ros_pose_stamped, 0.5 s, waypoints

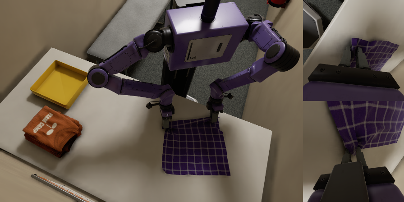R 320 -218 24, 43 -3 -90, 90 -6 43, 20. L 339 59 23, 43 -3 -90, 90 -6 43, 20. Base. Camera 737 -414 1093, -47 12 -87, 21 98 2
right_pose: {position: {x: 0.3196, y: -0.2176, z: 0.0240}, orientation: {x: 0.714, y: 0.665, z: 0.149, w: 0.161}}
right_gripper: {position: 0.0200}
left_pose: {position: {x: 0.3391, y: 0.0591, z: 0.0234}, orientation: {x: 0.713, y: 0.665, z: 0.151, w: 0.161}}
left_gripper: {position: 0.0202}
base: {forward: 0.0000, left: 0.0000, turn_left: 0.000}

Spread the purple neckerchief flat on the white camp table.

right_pose: {position: {x: 0.3161, y: -0.2190, z: 0.0228}, orientation: {x: 0.720, y: 0.671, z: 0.119, w: 0.131}}
left_pose: {position: {x: 0.3318, y: 0.0668, z: 0.0228}, orientation: {x: 0.720, y: 0.671, z: 0.124, w: 0.129}}
left_gripper: {position: 0.0203}
